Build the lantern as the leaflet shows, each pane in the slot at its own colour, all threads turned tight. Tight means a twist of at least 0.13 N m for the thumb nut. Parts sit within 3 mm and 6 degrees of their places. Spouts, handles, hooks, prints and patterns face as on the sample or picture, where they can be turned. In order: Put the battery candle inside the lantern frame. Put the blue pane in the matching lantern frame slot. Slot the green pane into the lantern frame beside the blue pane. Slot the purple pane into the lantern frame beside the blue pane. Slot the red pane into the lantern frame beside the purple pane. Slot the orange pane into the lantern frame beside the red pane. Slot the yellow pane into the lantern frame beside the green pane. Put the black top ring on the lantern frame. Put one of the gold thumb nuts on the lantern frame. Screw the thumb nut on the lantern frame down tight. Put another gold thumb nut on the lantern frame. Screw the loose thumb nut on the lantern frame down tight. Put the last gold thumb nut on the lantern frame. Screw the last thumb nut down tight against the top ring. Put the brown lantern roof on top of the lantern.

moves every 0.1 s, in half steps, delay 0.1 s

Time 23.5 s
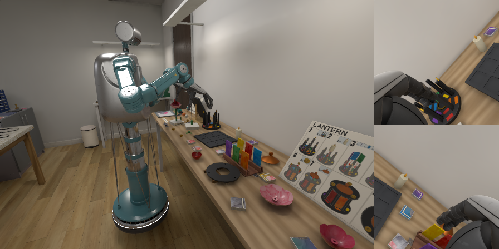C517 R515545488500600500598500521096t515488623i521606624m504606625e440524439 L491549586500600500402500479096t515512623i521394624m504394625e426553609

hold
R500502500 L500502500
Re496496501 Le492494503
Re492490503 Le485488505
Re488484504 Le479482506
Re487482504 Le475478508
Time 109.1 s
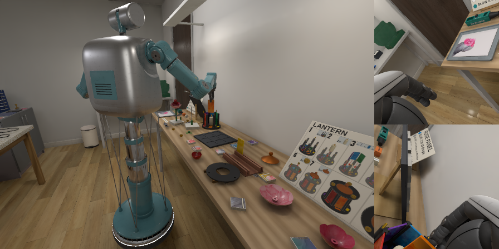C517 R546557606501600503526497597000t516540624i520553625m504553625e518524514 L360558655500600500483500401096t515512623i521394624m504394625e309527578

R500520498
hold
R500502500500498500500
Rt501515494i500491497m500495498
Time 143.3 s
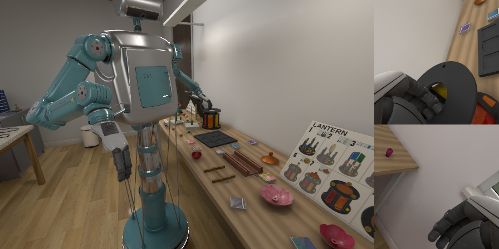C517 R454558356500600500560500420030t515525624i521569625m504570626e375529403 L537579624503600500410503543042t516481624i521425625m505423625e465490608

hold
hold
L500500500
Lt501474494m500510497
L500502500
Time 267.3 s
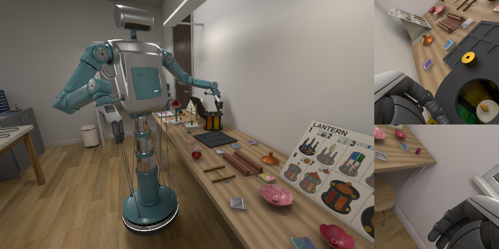C517 R429558414500600500558500418030t515525624i521569625m504570626e351529463 L565581616500600499459501591000t512457621i521453620m507455563e490514648

Lt506487495i500511495
Lt506486494
Lt505507503i498488504
Lt505511503i497485504m499501511
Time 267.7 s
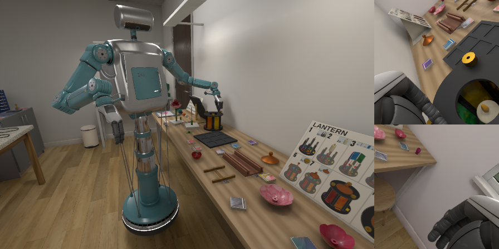C517 R429558414500600500558500418030t515525624i521569625m504570626e351529463 L565581616500600499459501591000t510458621i518453621m507455563e490514648

Lt505516503i497480504
Lt503516501i498476503
Lt501511501i498475503
Lt500506500i498477501m500500501
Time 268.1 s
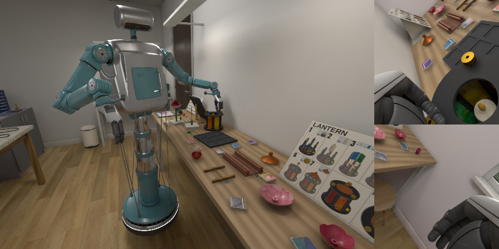C517 R429558414500600500558500418030t515525624i521569625m504570626e351529463 L564581616500600499459501591009t515473624i516441623m506456573e490514648

Li499484500
hold
Li500499500
Li500508500
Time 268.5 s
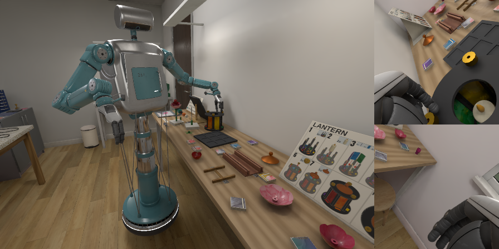C517 R429558414500600500558500418030t515525624i521569625m504570626e351529463 L565581616500600499459501591026t515478624i515418625m506456574e490514648

Li500510500
Li500509500
Li500506500
Li500505500
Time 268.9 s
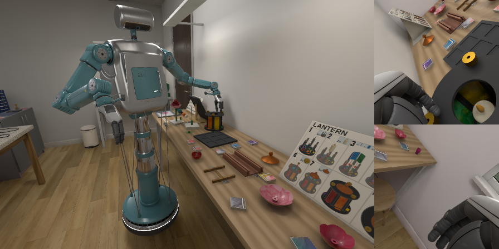C517 R429558414500600500558500418030t515525624i521569625m504570626e351529463 L565581616500600499459501591023t515479624i515425625m506456574e490514648

hold
hold
Li500503500
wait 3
L500486500
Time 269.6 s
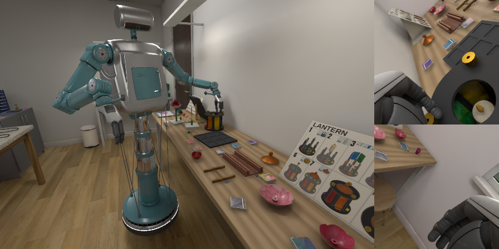C517 R429558414500600500558500418030t515525624i521569625m504570626e351529463 L565581616500600499459501591021t515479624i515429626m506456574e490514648

L502472500i499501500
L513472494
L524484486i499499500
L530494483500500502500i500499500
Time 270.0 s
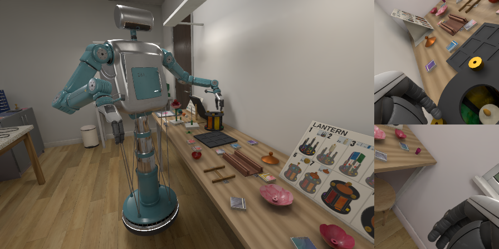C517 R429558414500600500558500418030t515525624i521569625m504570626e351529463 L566577615501600499459501591021t515479624i515429626m506456574e491512649

L526498486i500499500
L515500491
hold
L500500500
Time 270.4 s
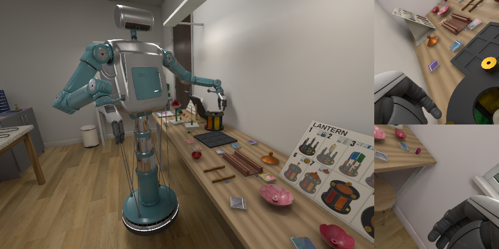C517 R429558414500600500558500418030t515525624i521569625m504570626e351529463 L571576612500600500459500591021t515479624i515428626m506456574e496512646

hold
hold
L500512498
L500522498
L500524500
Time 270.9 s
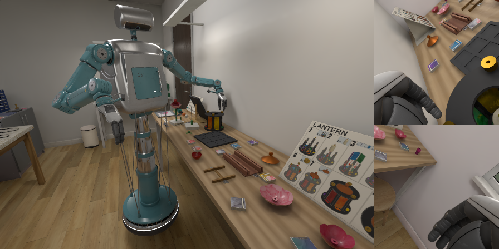C517 R429558414500600500558500418030t515525624i521569625m504570626e351529463 L571578612500600500459500591021t515479624i515428626m506456574e496512645

L502520500
L500512500
hold
hold
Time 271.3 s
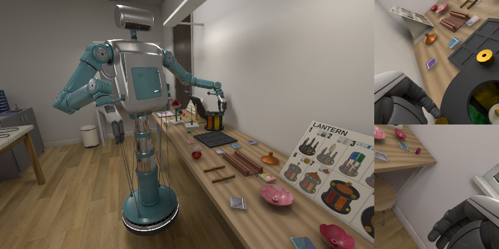C517 R429558414500600500558500418030t515525624i521569625m504570626e351529463 L571581612500600500459500591021t515479624i515428626m506456574e496514643

hold
L500502500502458500500
L500502500502418500500e440514528
L496500499500402500500e426544506
L500498500500402498500e432560481
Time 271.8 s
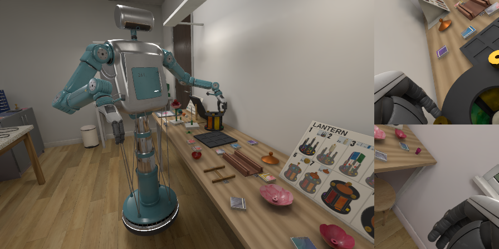C517 R429558414500600500558500418030t515525624i521569625m504570626e351529463 L571582612499600501435499576021t515479624i515428626m506456574e490515647

L502500500500398498500
L504498499500394498500
L502498500500388498500
L500498500502386500500
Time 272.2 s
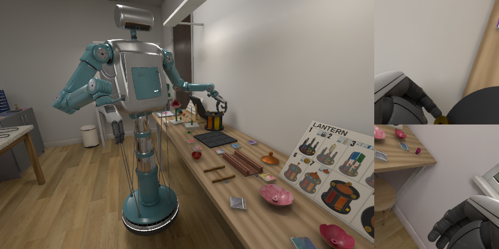C517 R429558414500600500558500418030t515525624i521569625m504570626e351529463 L571581612500600500401500514021t515479624i515428626m506456574e478529639

L500500498502410500500
L502500498502454500500
hold
hold
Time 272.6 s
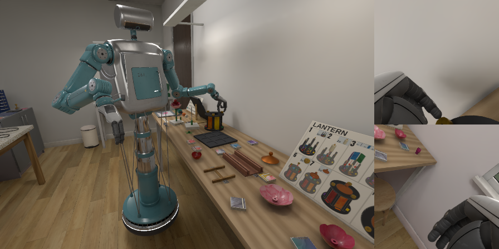C517 R429558414500600500558500418030t515525624i521569625m504570626e351529463 L571581612501600500411500455021t515479624i515428626m506456574e478539622

hold
Lt500498500i500504500
L502502500t500495500i500506500
Li500506500
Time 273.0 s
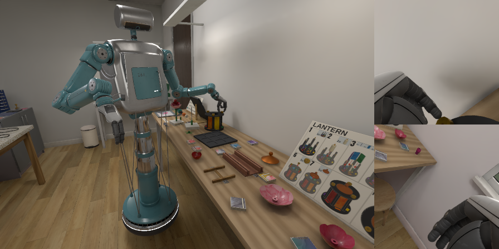C517 R429558414500600500558500418030t515525624i521569625m504570626e351529463 L571581612500600500411500455021t515478624i515429626m506456574e478539622

Lt500496500i500506500
Lt500496500i500506500
Li501506500
Lt500496500i500502499
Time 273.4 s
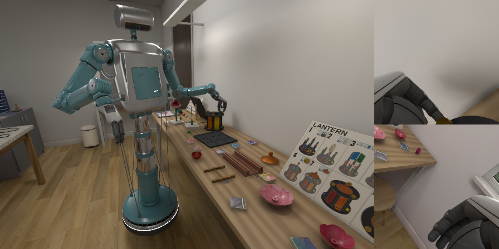C517 R429558414500600500558500418030t515525624i521569625m504570626e351529463 L571581612500600500411500455013t515474624i515435626m506456574e479539622

Lt500496499i501507498
Lt501487497i502516495m500500498
Lt502479493i504524491m500500497
Lt502477492i505526490m500500497
Lt502476491i505526489m500500497
Lm500500497
Lm500500497
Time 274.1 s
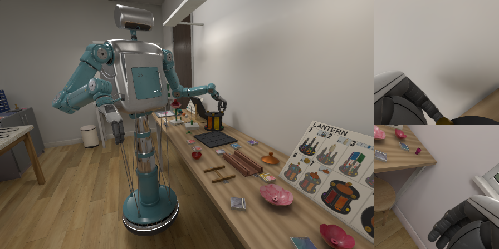C517 R429558414500600500558500418030t515525624i521569625m504570626e351529463 L571581612500600500411500455008t516470624i515439626m506456570e479539622

Lm500500497
hold
Lm500500497
L500500500498512500500
L500500500498532500500m500500497
L500502500500546500500
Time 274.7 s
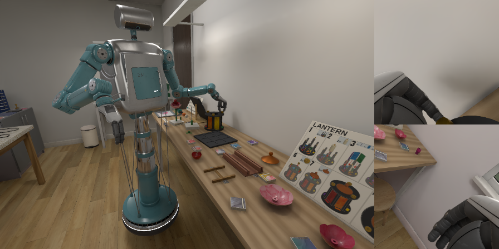C517 R429558414500600500558500418030t515525624i521569625m504570626e351529463 L571581612500600500410500457008t516470624i515439626m506456566e478539622

L500502498500550500500
L500502498500552500500t498477492m500499498
L500504498500552500500
L498504500500544500500t494477492
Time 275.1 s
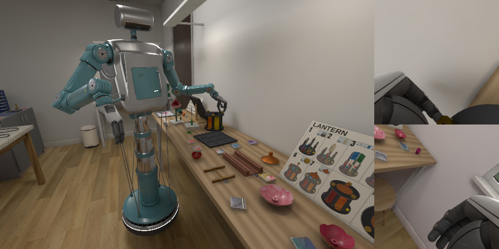C517 R429558414500600500558500418030t515525624i521569625m504570626e351529463 L571581612500600500400500490008t521470624i515439626m506456564e477534632

L498502498498532502500
L498502498498522502500
L498502498500518500500
L498500498500516500500t503488495i503516493
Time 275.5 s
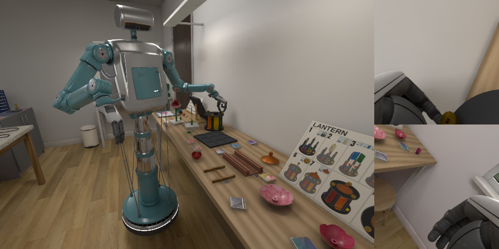C517 R429558414500600500558500418030t515525624i521569625m504570626e351529463 L571582613500600500401500515000t514459621i517449622m506455562e479528639

L500498500500516500500
L500500500500522500500t502508504i499492504m500502512
L500500502500518500500t502503503i499496503
L500500502t501501503i499498502
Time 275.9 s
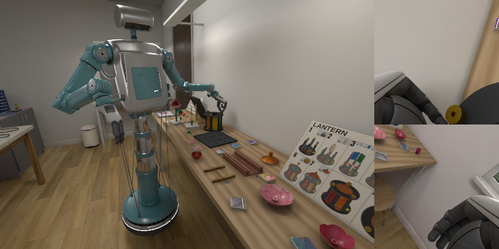C517 R429558414500600500558500418030t515525624i521569625m504570626e351529463 L571582612500600500404500529000t514460622i517450623m506456565e480525642

Lt500496501i500503500
Lt500495500
Lt500497499i500503499
Lt501491497i501509497m500500499
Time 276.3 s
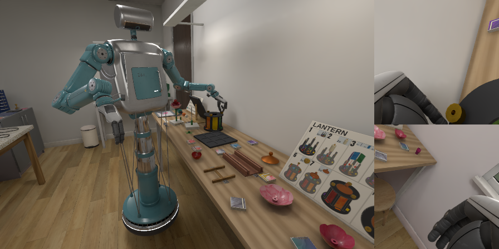C517 R429558414500600500558500418030t515525624i521569625m504570626e351529463 L571582612500600500405500532000t515461625i516448625m506457574e481524643

Lt501496498i501504498
Lt500508500i499491500
Lt500517500i498481500m500500501
Lt500518501i498480501
hold
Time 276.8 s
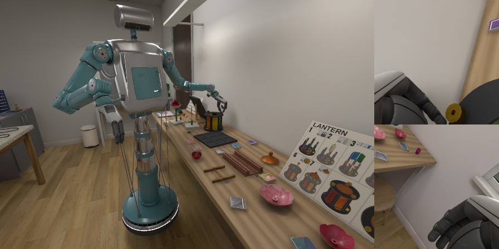C517 R429558414500600500558500418030t515525624i521569625m504570626e351529463 L571582612500600500405500532002t515466624i516441625m506457573e481524643

hold
Lt500502500
hold
Lt500501500
hold
Lt500501499
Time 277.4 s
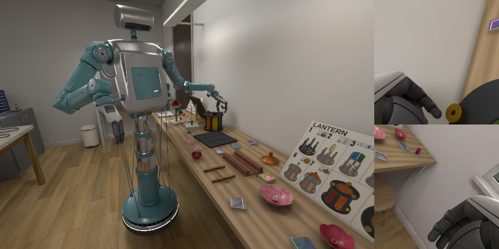C517 R429558414500600500558500418030t515525624i521569625m504570626e351529463 L571582612500600500405500532022t515479624i515428626m506457574e481524643

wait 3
L496498488t500500501
L494496475
L493496469
L494496475
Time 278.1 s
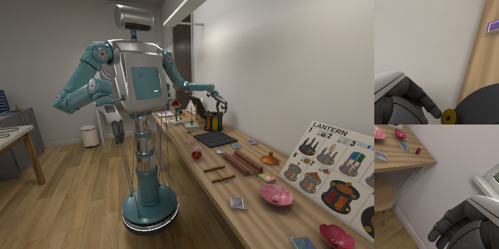C517 R429558414500600500558500418030t515525624i521569625m504570626e351529463 L570581609500600500405500532022t515479625i515428626m506457574e480525643

L495498485
hold
hold
hold
L500500500500456500500
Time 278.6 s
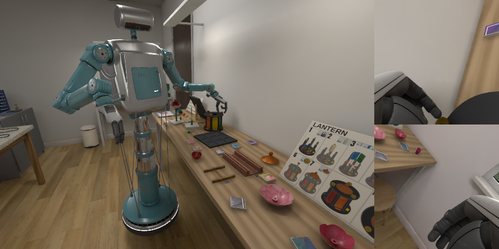C517 R429558414500600500558500418030t515525624i521569625m504570626e351529463 L569581606500600500405500532022t515479625i515428626m506457574e480526641

L500500500500412500500
L502498498500390500500
L502498500500396500500
L500498500500432500500
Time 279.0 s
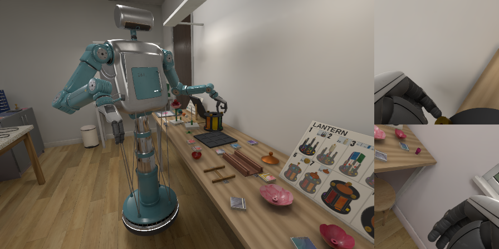C517 R429558414500600500558500418030t515525624i521569625m504570626e351529463 L569581606500600500401500483022t515479625i515428626m506457574e477536628

L500500500502472500500
hold
hold
hold
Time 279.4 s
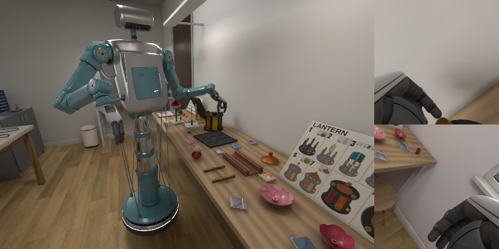C517 R429558414500600500558500418030t515525624i521569625m504570626e351529463 L569581606500600500411500455022t515479625i515428626m506457574e478540619

L500500500500506500500t500494500i500507500
L500500502500512500500
L500500502500516500500t500494500i500507500
L502500500500518500500t500494500i501507500
